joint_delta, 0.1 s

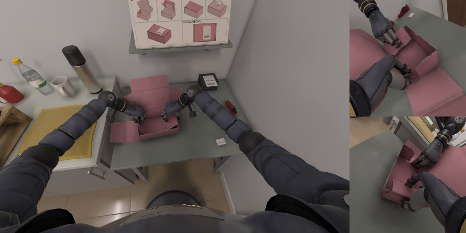R joints 42 14 -46 72 67 -72 -59, 549 -12 60, 6 0 -100, -2 100 0, 46, tips 16 18 124, 23 77 125, 6 81 125, -10 40 64, -21 39 58. L joints 43 35 -50 73 86 -68 -66, 549 174 44, 1 0 -100, -10 100 0, 0, tips 14 -37 124, 24 -50 126, 6 -49 123, -10 -43 56, -22 -42 51. Torso joints 770. Base. Head -3 54. Camera 123 -4 672, 59 -3 -81, -5 -100 0

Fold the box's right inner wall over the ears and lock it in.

R501498500497502500499481t502534490i499481496m499479495r500500497l501500498 L500498499496501499497500t502481493i497510496m500505497r500500500l501500500 B500500500 E499500
